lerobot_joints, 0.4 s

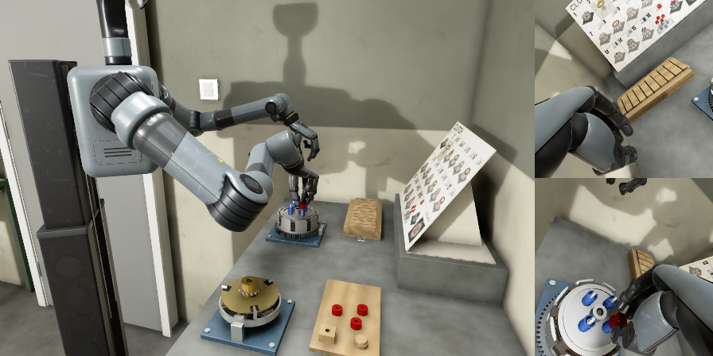R joints 41 36 -61 111 27 -67 45, 532 21 126, 0 -1 -100, 85 53 -1, 19, tips 16 30 123, 25 67 125, 6 65 124, -13 42 57. L joints 29 54 -23 104 60 -68 4, 625 253 205, 0 1 -100, -86 51 0, 13, tips 17 -32 124, 25 -62 124, 6 -61 124, -13 -40 66. Torso joints 715. Base. Camera 194 -963 524, 22 93 -30, 97 -23 -1
{"right_j1.pos": 40.8, "right_j2.pos": 36.1, "right_j3.pos": -61.2, "right_j4.pos": 111.2, "right_j5.pos": 27.4, "right_j6.pos": -67.2, "right_j7.pos": 45.3, "right_grip.pos": 20, "right_thumb_x.pos": 16.0, "right_thumb_y.pos": 30.2, "right_thumb_z.pos": 122.9, "right_index_x.pos": 25.3, "right_index_y.pos": 66.7, "right_index_z.pos": 124.9, "right_middle_x.pos": 5.6, "right_middle_y.pos": 64.8, "right_middle_z.pos": 124.2, "right_ring_x.pos": -13.5, "right_ring_y.pos": 42.2, "right_ring_z.pos": 56.8, "left_j1.pos": 29.2, "left_j2.pos": 54.2, "left_j3.pos": -23.2, "left_j4.pos": 104.0, "left_j5.pos": 59.9, "left_j6.pos": -67.9, "left_j7.pos": 4.1, "left_grip.pos": 13, "left_thumb_x.pos": 16.8, "left_thumb_y.pos": -32.1, "left_thumb_z.pos": 123.6, "left_index_x.pos": 24.8, "left_index_y.pos": -61.6, "left_index_z.pos": 124.3, "left_middle_x.pos": 5.6, "left_middle_y.pos": -61.4, "left_middle_z.pos": 124.3, "left_ring_x.pos": -13.1, "left_ring_y.pos": -39.8, "left_ring_z.pos": 66.4, "t1.pos": 714.7, "forward.pos": 0.0, "left.pos": 0.0, "turn_left.pos": 0.0}

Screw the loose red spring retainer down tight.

{"right_j1.pos": 53.2, "right_j2.pos": 41.8, "right_j3.pos": -61.9, "right_j4.pos": 101.6, "right_j5.pos": 78.2, "right_j6.pos": -54.6, "right_j7.pos": -20.7, "right_grip.pos": 23, "right_thumb_x.pos": 16.9, "right_thumb_y.pos": 27.6, "right_thumb_z.pos": 123.6, "right_index_x.pos": 25.0, "right_index_y.pos": 66.4, "right_index_z.pos": 124.9, "right_middle_x.pos": 5.6, "right_middle_y.pos": 65.4, "right_middle_z.pos": 124.1, "right_ring_x.pos": -13.4, "right_ring_y.pos": 40.6, "right_ring_z.pos": 63.8, "left_j1.pos": 29.2, "left_j2.pos": 54.2, "left_j3.pos": -23.2, "left_j4.pos": 104.0, "left_j5.pos": 60.0, "left_j6.pos": -67.9, "left_j7.pos": 4.0, "left_grip.pos": 13, "left_thumb_x.pos": 16.9, "left_thumb_y.pos": -32.2, "left_thumb_z.pos": 123.6, "left_index_x.pos": 24.6, "left_index_y.pos": -61.6, "left_index_z.pos": 124.3, "left_middle_x.pos": 5.6, "left_middle_y.pos": -61.3, "left_middle_z.pos": 124.2, "left_ring_x.pos": -13.3, "left_ring_y.pos": -39.8, "left_ring_z.pos": 66.0, "t1.pos": 714.6, "forward.pos": 0.0, "left.pos": 0.0, "turn_left.pos": 0.0}
